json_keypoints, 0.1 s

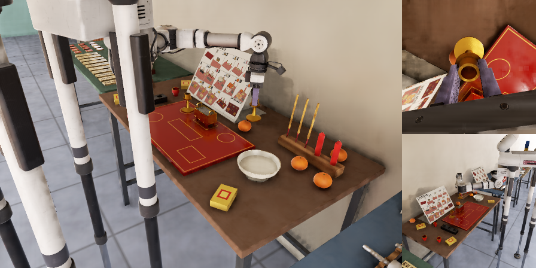R 681 -177 158, 1 0 -100, -91 -42 -1, 29. Base. Camera -312 -653 631, 69 52 -50, 60 -80 1
{"arm": {"points": [680.2, -177.2, 278.1, 703.1, -166.9, 158.3, 659.1, -187.5, 158.0]}, "base": [0.0, 0.0, 0.000]}

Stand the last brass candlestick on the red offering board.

{"arm": {"points": [633.9, -147.5, 270.1, 643.1, -143.2, 150.1, 624.9, -151.7, 150.1]}, "base": [-0.2, 0.1, 0.000]}
